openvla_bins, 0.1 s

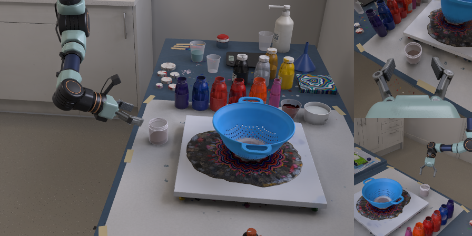R -132 -10 1304, 79 25 57, 41 48 -78, 86. Base. Camera 795, 1 -85 -52

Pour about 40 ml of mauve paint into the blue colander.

done
